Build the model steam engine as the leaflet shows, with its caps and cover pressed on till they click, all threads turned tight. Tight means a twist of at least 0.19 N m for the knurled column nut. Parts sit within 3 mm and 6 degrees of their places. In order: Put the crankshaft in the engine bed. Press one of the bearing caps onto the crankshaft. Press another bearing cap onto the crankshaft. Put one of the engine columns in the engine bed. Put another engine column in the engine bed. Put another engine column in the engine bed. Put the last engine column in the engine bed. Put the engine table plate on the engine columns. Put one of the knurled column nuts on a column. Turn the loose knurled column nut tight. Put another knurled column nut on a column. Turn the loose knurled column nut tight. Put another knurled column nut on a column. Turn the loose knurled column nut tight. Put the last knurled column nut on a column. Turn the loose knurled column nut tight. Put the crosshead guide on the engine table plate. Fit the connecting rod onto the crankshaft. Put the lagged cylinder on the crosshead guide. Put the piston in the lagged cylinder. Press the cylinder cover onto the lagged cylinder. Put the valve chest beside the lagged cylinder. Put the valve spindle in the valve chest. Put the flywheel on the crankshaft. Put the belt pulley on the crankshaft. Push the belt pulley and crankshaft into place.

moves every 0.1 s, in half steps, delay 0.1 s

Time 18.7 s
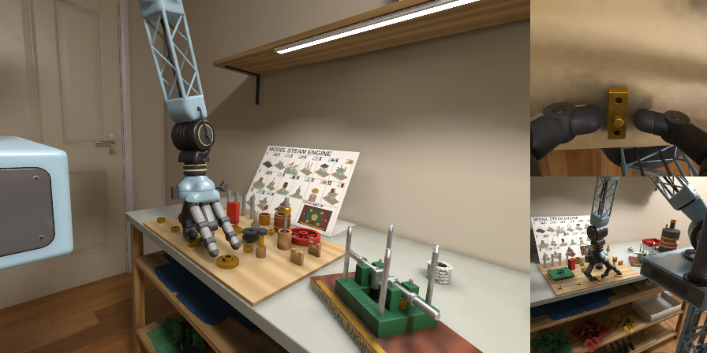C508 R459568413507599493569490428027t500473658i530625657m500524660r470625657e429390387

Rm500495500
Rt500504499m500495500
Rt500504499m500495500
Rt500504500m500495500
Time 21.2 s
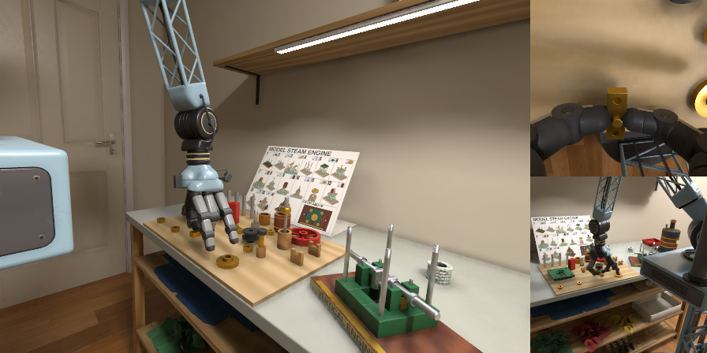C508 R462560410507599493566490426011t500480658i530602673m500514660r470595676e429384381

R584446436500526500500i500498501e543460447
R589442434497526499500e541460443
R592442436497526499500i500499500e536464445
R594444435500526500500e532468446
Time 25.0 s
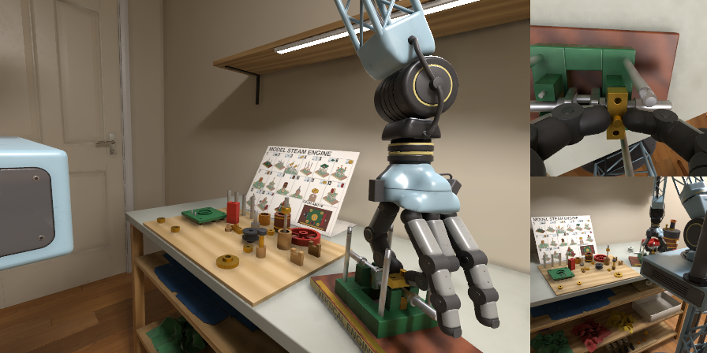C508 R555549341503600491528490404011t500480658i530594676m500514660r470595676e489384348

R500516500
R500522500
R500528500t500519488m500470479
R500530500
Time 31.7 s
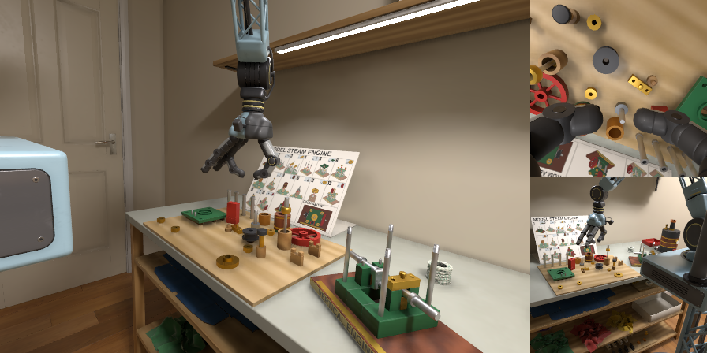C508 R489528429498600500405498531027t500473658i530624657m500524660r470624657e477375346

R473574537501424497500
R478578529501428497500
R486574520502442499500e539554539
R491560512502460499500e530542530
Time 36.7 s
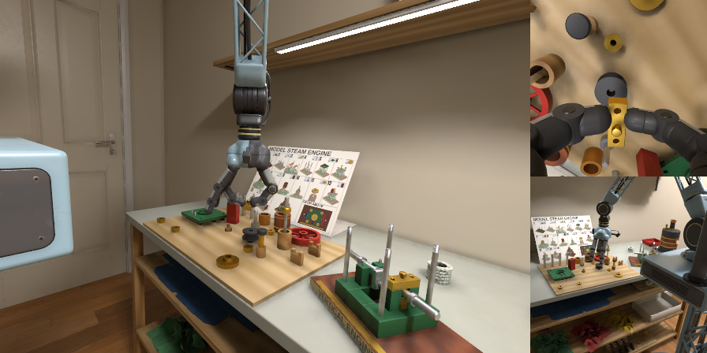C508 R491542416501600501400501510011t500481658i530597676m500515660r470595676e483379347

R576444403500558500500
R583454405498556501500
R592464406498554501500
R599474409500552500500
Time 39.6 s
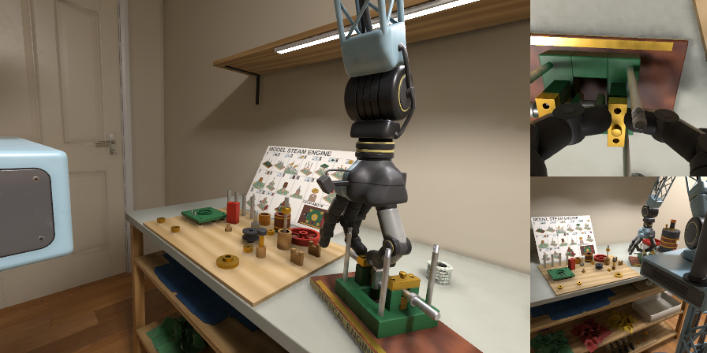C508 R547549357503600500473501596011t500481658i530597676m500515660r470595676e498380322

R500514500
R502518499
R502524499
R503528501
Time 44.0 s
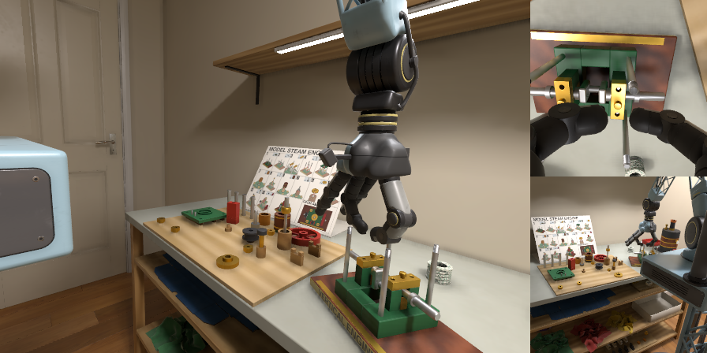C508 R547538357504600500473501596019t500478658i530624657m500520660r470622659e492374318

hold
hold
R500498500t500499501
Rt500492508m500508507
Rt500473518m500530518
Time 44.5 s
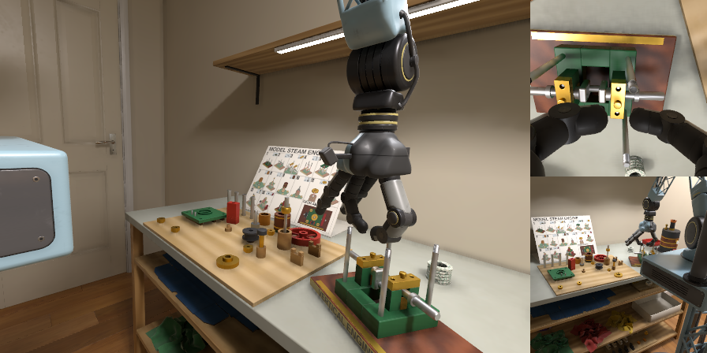C508 R547538357503600500473501596020t500477658i530624657m500520660r470622659e491374318

Rt500448520m500548519
Rt500443511m500554510
Rt500457501
Rt500474496m500523497
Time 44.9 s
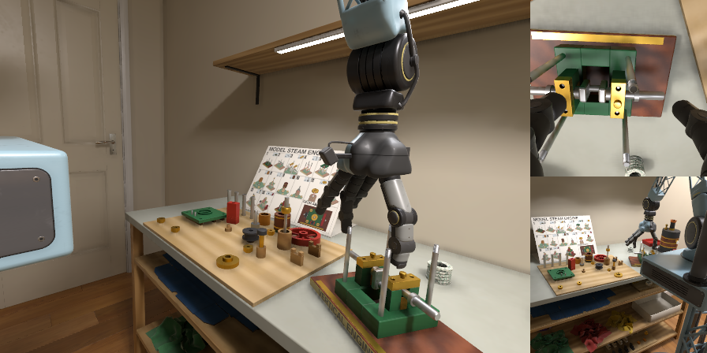C508 R547538357503600500473501596126t500425680i530624657m500575681r470622659e491374318

hold
hold
R496486518500490500500t500500499m500499499r500503497
R490470544500478500500t500505500m500495500
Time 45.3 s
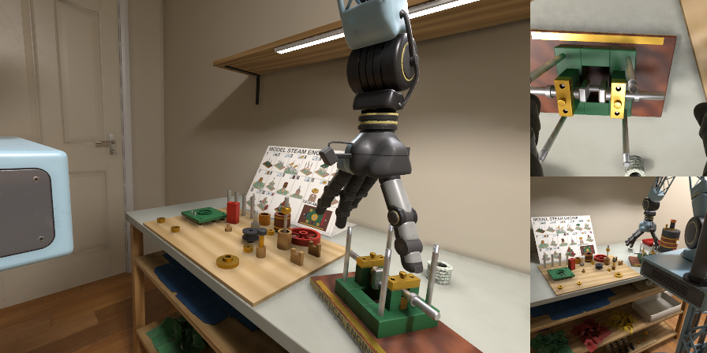C508 R547538358503600500473501596152t500408676i530624657m500590678r470622660e491374318

R481454572501470502500t500508500m500492500r500503497
R473450592501464502500t500509500m500491500
R464452608501464502500t500510499m500490499
R454458616501466502500t500509499m500490499
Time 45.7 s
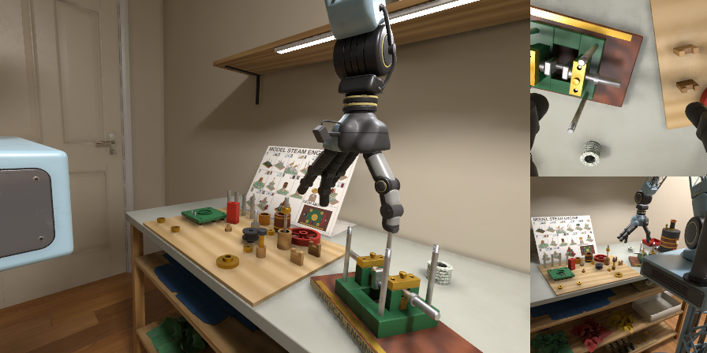C508 R543528374503600501451500587138t500417677i530624657m500579679r470621660e487371319

R449470620501470502500t500507499m500490499
R445480619503476501500t500506500m500490500
R440490619503480501500t500507500m500489500
R438494618501480502500t500508500m500489501
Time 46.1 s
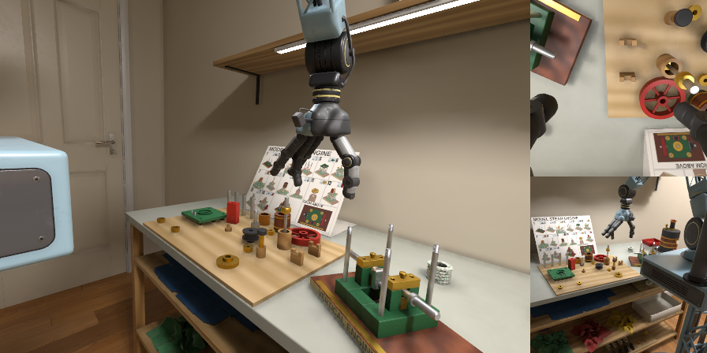C508 R531522400501600502434499575117t500426676i530624657m500566678r470621660e485372328

R436500618501480502500t500508499m500489500
R436504618503478501500t500508500m500489500
R435508616503474501500t500508500m500488500
R435510615501470502500t500509500m500488500
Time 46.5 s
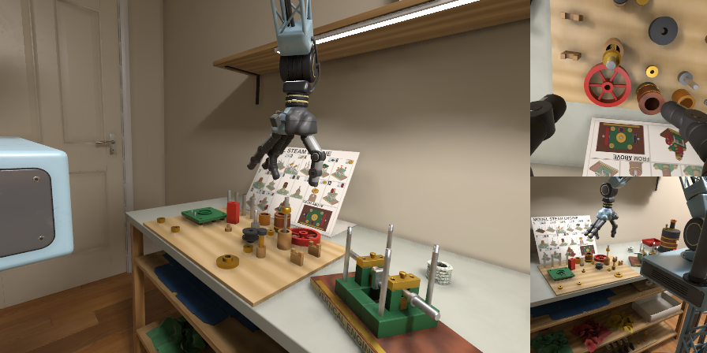C508 R517523425500600502423499563094t500435676i530624657m500552678r470621660e484377341

R435512616501464502500t500509500m500488500
R437512616501458502500t500510500m500489500
R438516618503450503500t500509500m500489500
R441520614503442503500t500509500m500488500
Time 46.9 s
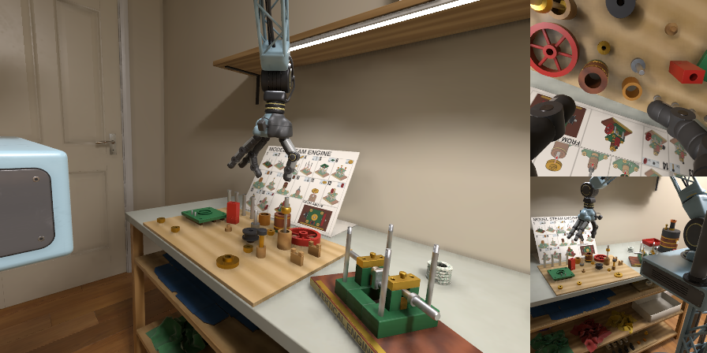C508 R504525450498600501408498539070t500445676i530624657m500538678r470621660e486386356

R446528606501442504500t500510500m500488500
R454532591501450504500t500511500m500495500
R468538560501468502500t500512500m500495500
R485538529501484502500t500512500
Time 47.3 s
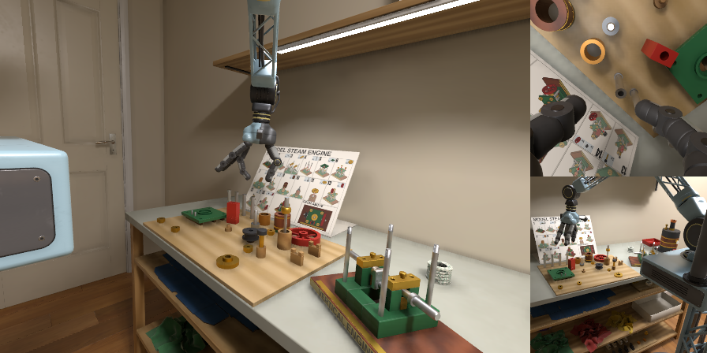C508 R493531471494600500400494500047t500457676i530624657m500527678r470621660e489401371

R495542510t500512500
R499542503m500499500
R500528500t500509497i500498502m500486495r500502498
Rt500501500i500501500m500501500r500504496
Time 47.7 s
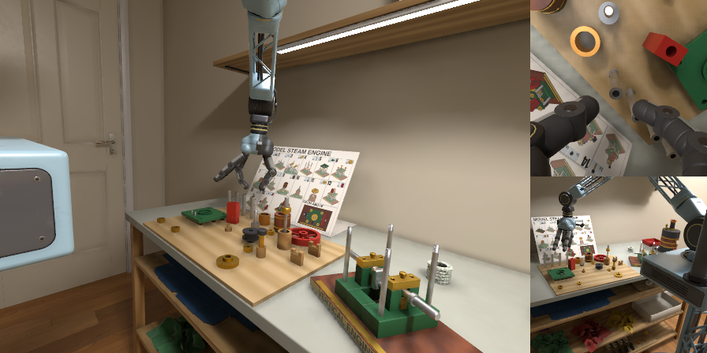C508 R491540474494600499400494496032t500469676i530624657m500524678r470621660e490408376

Rt500503500m500503501r500504496
Rt500506499i500499501m500495499r500503497
R500502500t500500501i500499500m500503501r500505496
R500514500t500501500i500501499m500501500
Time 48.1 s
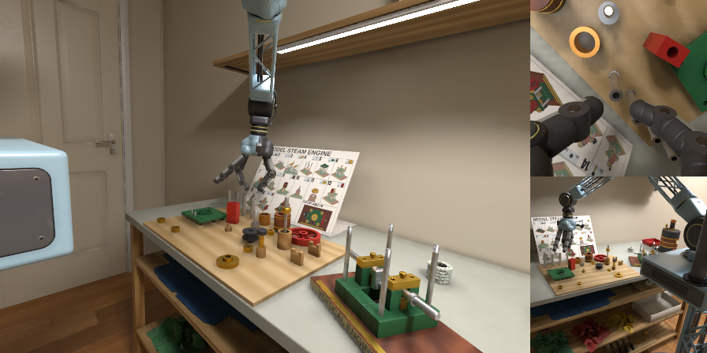C508 R491541474494600500400494496022t500474675i530624658m500519677r470619662e491408377

R500528500m500506502
R500540500i500505496
R500544500i500503497m500502500
R500540500i500501499m500501500
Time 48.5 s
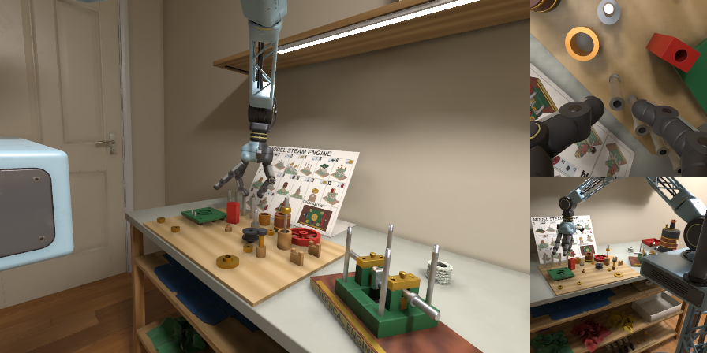C508 R491547474494600500400494496028t500473675i530624657m500524678r470623659e491411378

R500530500r500502498
R501514497
R501504497
Rr500503497
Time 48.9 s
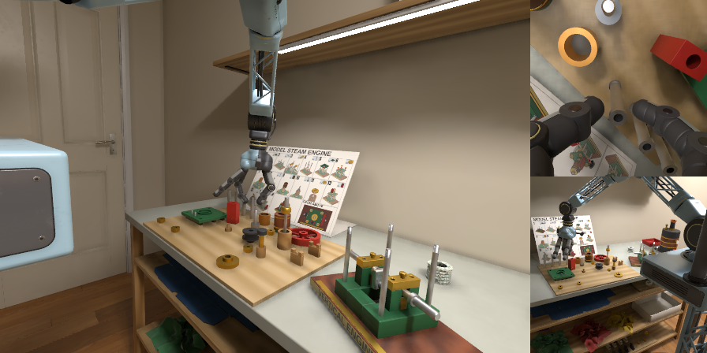C508 R491552474494600500400494496028t500473675i530625657m500525678r470623659e492415380

hold
Rm500498500r500502498
R500500500t500504501m500495500
R500502500m500495500
Rt500504500m500495500
Rt500506500m500495500
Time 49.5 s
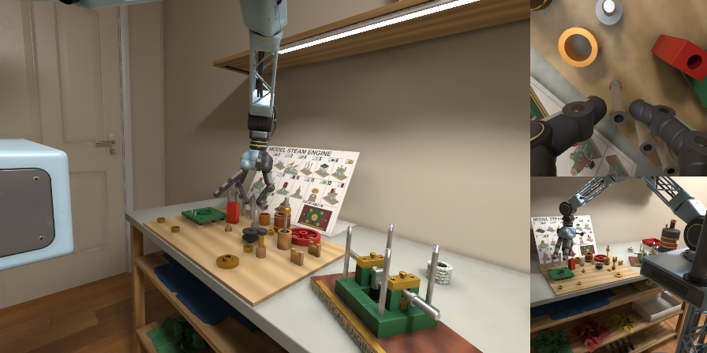C508 R491553474494600500400494496021t500476676i530625657m500520678r470622660e492415380

Rt500506500m500495500
Rt500505500m500495500
Rt500501499m500498499
Rt500512495i500497502m500480491r500501499
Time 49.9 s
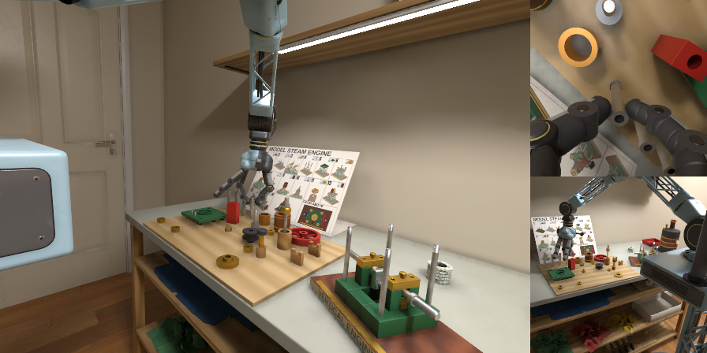C508 R491553474494600500400494496013t500480676i530625657m500517679r470622660e492415380

Rt500523489i500494505m500464480r500498502
Rt500531483i500493506m500455471r500494505
R500496500i500492506r500492506
R500490500t500530484i500492506m500456472r500492506
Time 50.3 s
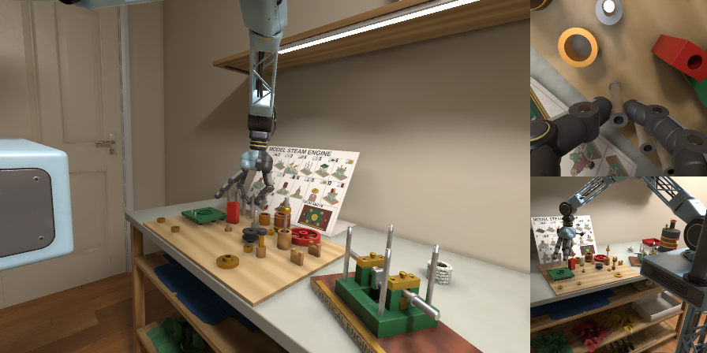C508 R491553474494600500400494496008t500482675i530618662m500514677r470618663e492415380

R500472500i500492506r500493505
R499456498i500492505r500493505
R499448498i500492505
R500454500i500492505r500497502
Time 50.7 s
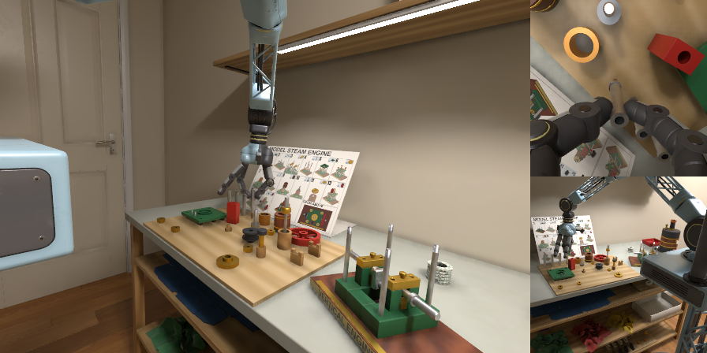C508 R491546474494600500400494496008t500483675i530608670m500514677r470609670e491412379

R500472500i500492505r500500499
hold
Rr500498501
Rr500493504
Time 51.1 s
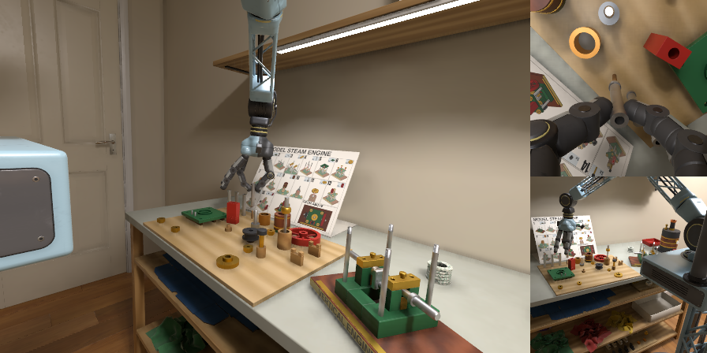C508 R491541474494600500400494496008t500483675i530600675m500514677r470607670e491409377

R501498497
R513492483500504500500
R527484463500510500500
R544472440500518500500r500498501
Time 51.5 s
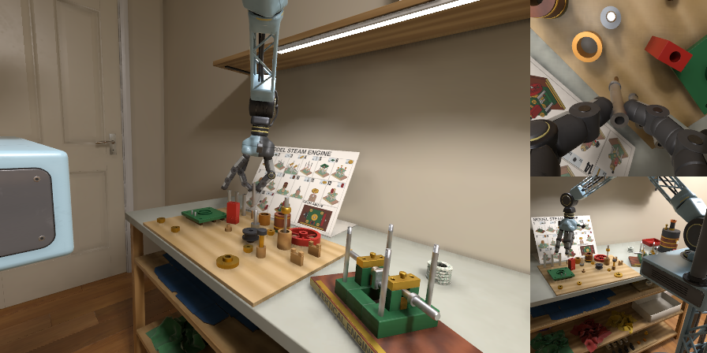C508 R493541471494600500400494498008t500483675i530599675m500514677r470600674e491408376

R557462422500524500500
R565460409501526502500
R569458401499528503500
R570458399498528501500
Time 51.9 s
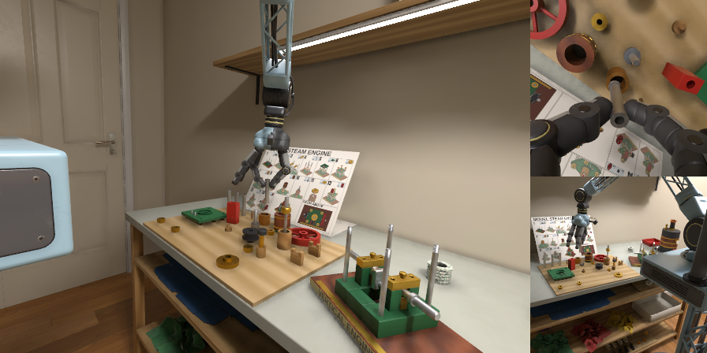C508 R505533454494600502401494516008t500483675i530599675m500514677r470599675e493397363

R568460397498526501500
R564462394498526501500
R564462394498526501500
R562464393500524500500
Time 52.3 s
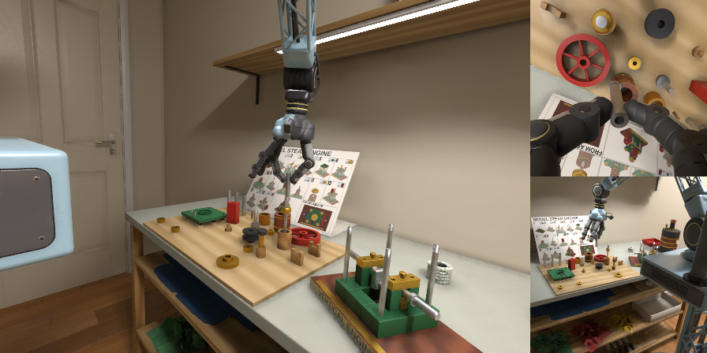C508 R520525432494600503407493535008t500483675i530599675m500514677r470599675e494386345

R559466390500524500500
R556468389499524503500
R556470389498526501500
R556474389498528501500
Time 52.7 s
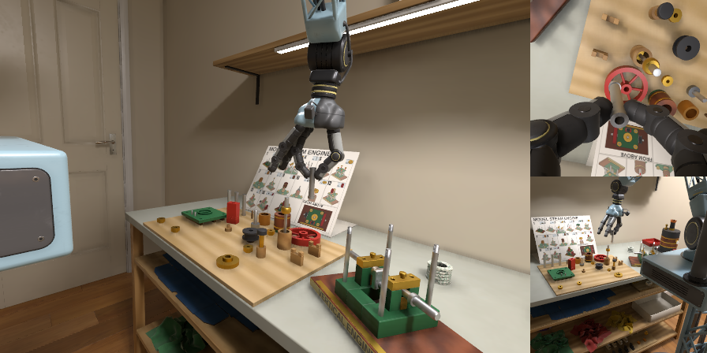C508 R532517409494600504415493552008t500483675i530599675m500514677r470599675e492377329

R553472388498530501500
R555474387498532501500
R556476389500534500500
R556478389500536500500
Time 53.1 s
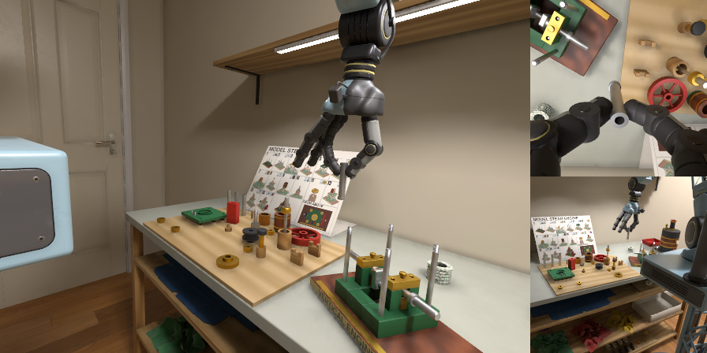C508 R544512384495600505429493570008t500483675i530599675m500514677r470599675e487370315

R557478386498538501500
R557482386498538501500
R558486388500538500500
R554496396500536500500
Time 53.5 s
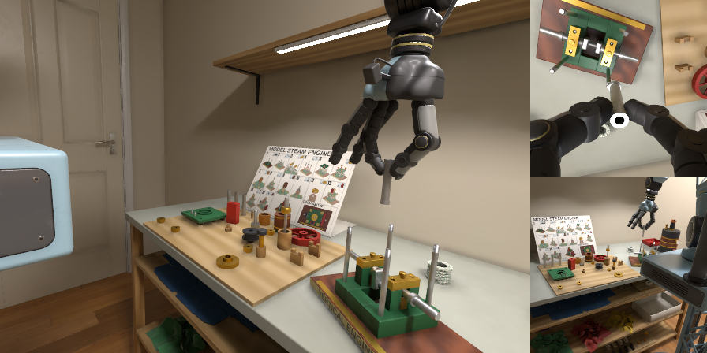C508 R557508360497600507451492587008t500483675i530599675m500514677r470599675e484367305

R546506407500532500500
R534520435500524500500
R520528461500514500500
R509536484
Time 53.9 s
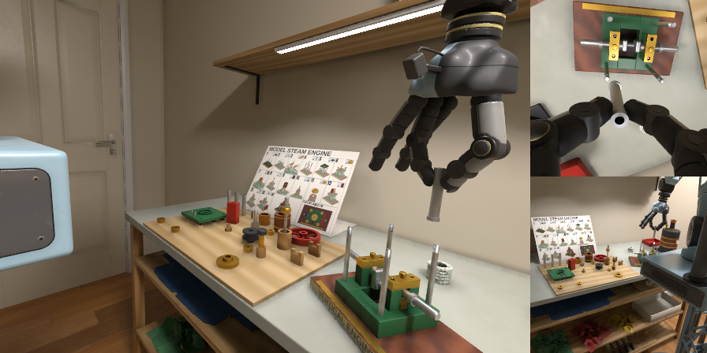C508 R565510343498600509471491595008t500483675i530599675m500514677r470599675e485367299

R503536497497502499500e522512496
R500524500e514508497
Re504502501
hold
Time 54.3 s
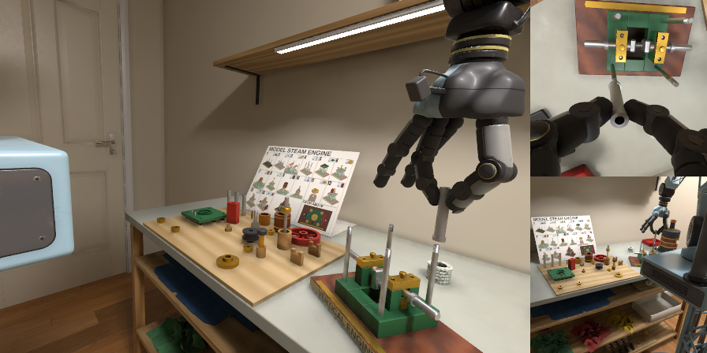C508 R566516341498600508472492596008t500483675i530599675m500514677r470599675e489370298

hold
R498506501
R498510501
R500510500
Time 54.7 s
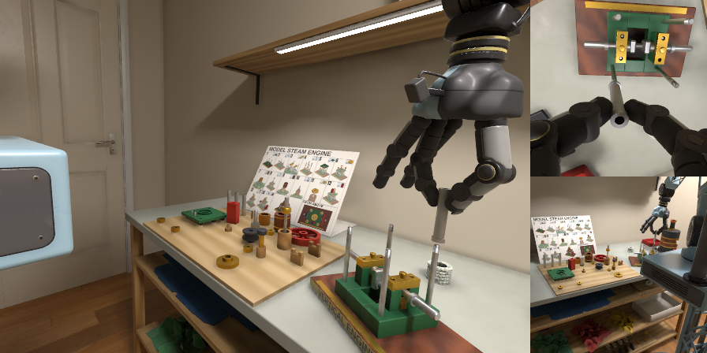C508 R566517341498600507472492596008t500483675i530599675m500514677r470599675e490370298

R500508500
R500508500
R498506501
R500504500
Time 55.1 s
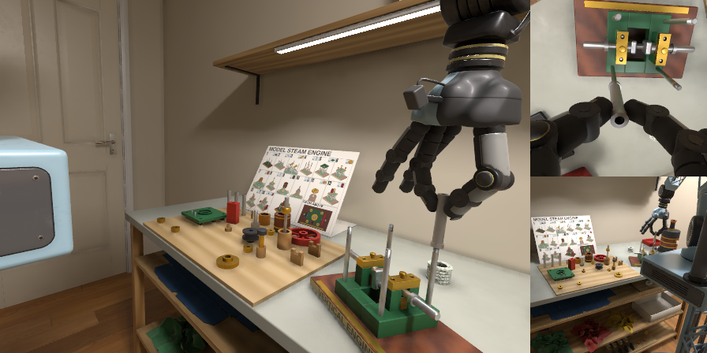C508 R566519342498600507472492596008t500483675i530599675m500514677r470599675e491371299

hold
hold
hold
R498518501
R500536500
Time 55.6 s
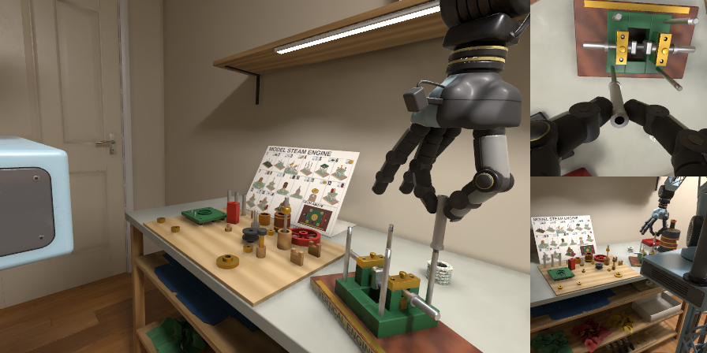C508 R566519342498600507472492596008t500483675i530599675m500514677r470599675e491371299

R500550500
R500552500
R500554500502500499500
R500554500
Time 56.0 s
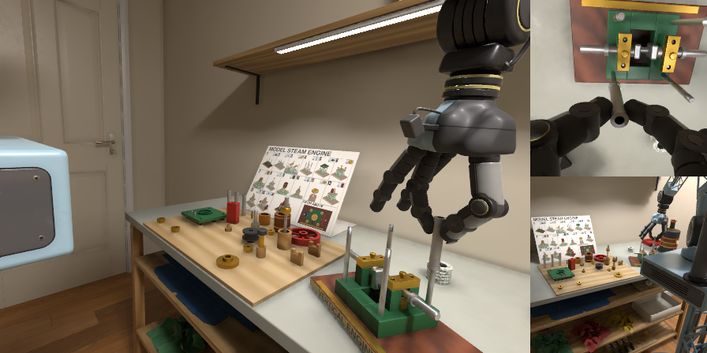C508 R566529342498600507472492596008t500483675i530599675m500514677r470599675e497375300

R500552500
R498548501
R500538500
R499528498
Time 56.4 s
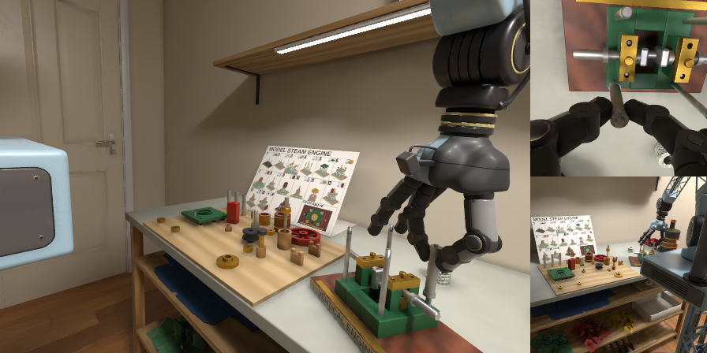C508 R566540342498600508472492596008t500483675i530599675m500514677r470599675e504380301

hold
R498504501
R500502500
hold
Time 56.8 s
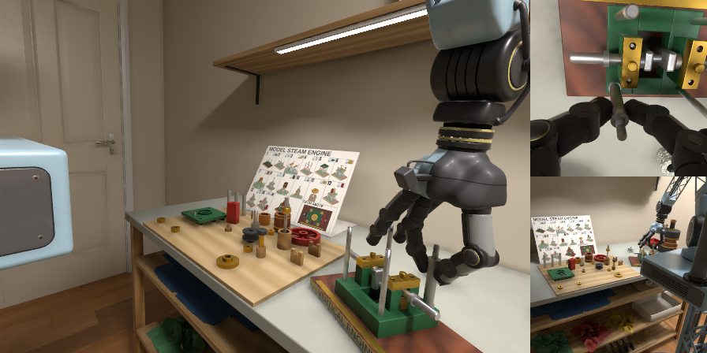C508 R566543342498600508472492596008t500483674i530599675m500514677r470599675e506382301

Rt500522490m500465480r500499500
Rt500508497m500487495
Rt500499500m500499500r500501500
Rm500501500r500501500
hold
Rt500499500
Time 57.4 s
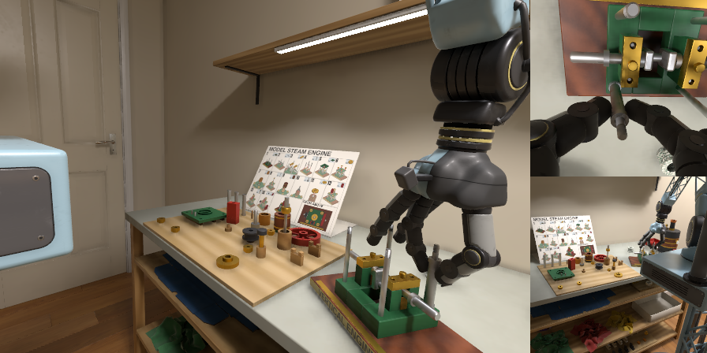C508 R566543342498600508472492596012t500481675i530599675m500516678r470599675e506382301

Rt500497500m500501500
Rt500492500i500508495m500507500r500508495
Rt500491501i500515491m500509500r500514491
Rt500495501i500515490m500506500r500520487
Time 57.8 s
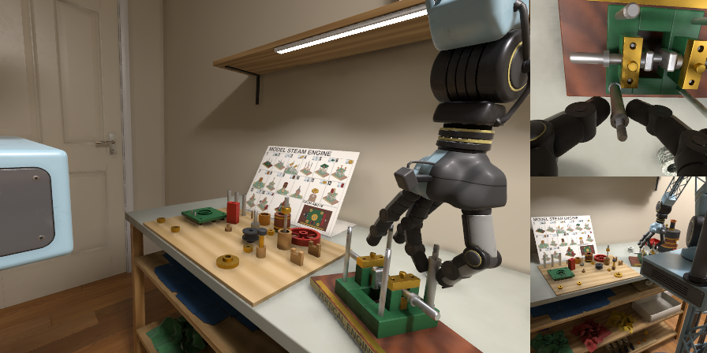C508 R566544342498600508472492596018t500478675i530601674m500519678r470600674e506382301

Ri500513490r500516489
Ri500510492r500511491
Ri500509492r500506495
Ri500506495r500504496
